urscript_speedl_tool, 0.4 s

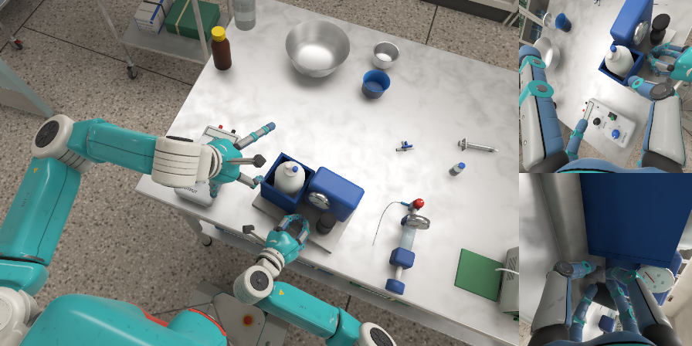R 93 877 225, 53 41 74, 74 -65 -18, 22, tips 0 -27 123, 9 0 123, 0 9 123, -26 0 123. L -38 677 300, 44 82 36, 64 0 -77, 84, tips 0 49 123, 96 0 109, 0 -49 123, -96 0 109. Camera 929, -1 93 38, 100 1 0

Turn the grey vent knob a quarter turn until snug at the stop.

speedl(in_tool([0.007, 0.005, 0.023, -0.20, -0.20, 0.13]), a=5) # right
rq_move(211) # right
set_thumb([0.000, 0.000, 0.000]) # right
set_index([0.000, 0.000, 0.000]) # right
set_middle([0.000, 0.000, 0.000]) # right
set_ring([0.000, 0.000, 0.000]) # right
speedl(in_tool([0.000, 0.000, 0.000, 0.00, 0.00, 0.00]), a=5) # left
rq_move(83) # left
set_thumb([0.000, 0.000, 0.000]) # left
set_index([0.000, 0.000, 0.000]) # left
set_middle([0.000, 0.000, 0.000]) # left
set_ring([0.000, 0.000, 0.000]) # left
